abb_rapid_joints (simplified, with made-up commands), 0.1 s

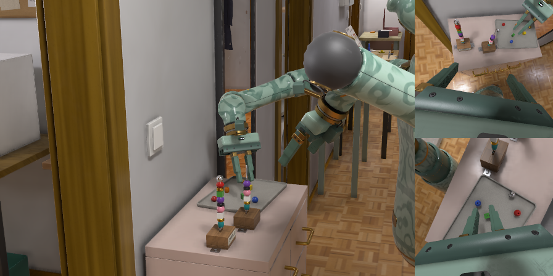R joints 94 44 -100 76 -88 90 -118, 526 -224 70, -21 42 -88, 89 46 0, 23. L joints 129 30 -104 142 -130 77 -114, 375 40 223, 48 -30 -83, -53 -85 0, 110. Torso joints 303. Camera 361 1358 617, 16 -95 -26, -99 -16 -2
T_ROB_R: MoveAbsJ [94.4,43.8,-99.8,76.1,-87.8,90.5,-118.5], v10, fine, tool0;
T_ROB_R: g_MoveTo 23.2;
T_ROB_L: MoveAbsJ [129.2,30.4,-104.2,142.3,-130.0,77.2,-114.0], v10, fine, tool0;
T_ROB_L: g_MoveTo 110.0;
Set_torso [302.8];

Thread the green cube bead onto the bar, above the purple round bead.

T_ROB_R: MoveAbsJ [92.9,42.9,-100.5,72.7,-88.0,90.7,-123.8], v150, fine, tool0;
